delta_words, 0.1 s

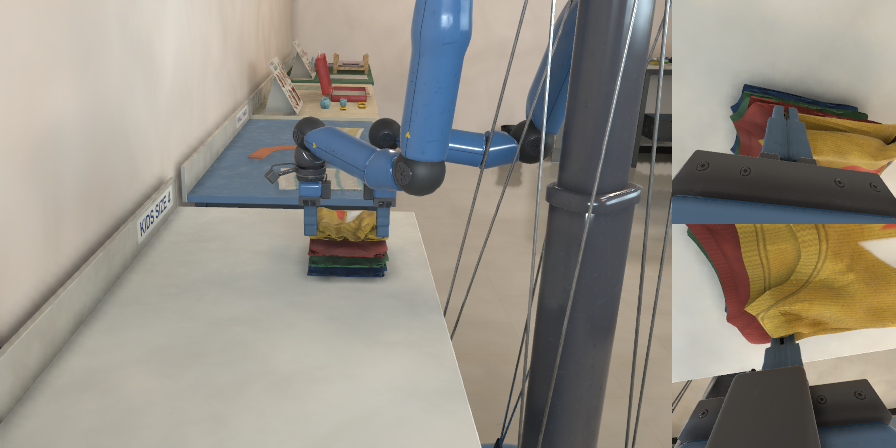R 116 516 1519, 1 100 3, 0 -3 100, 3. L -50 515 1517, 1 100 3, 0 -3 100, 4. Base. Camera 605, 1 31 95, 100 -2 0

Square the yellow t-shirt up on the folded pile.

R near 5 tipnear 1 close 3 L right 1 near 6 tipnear 1 tipleft 1 close 1 B500500500
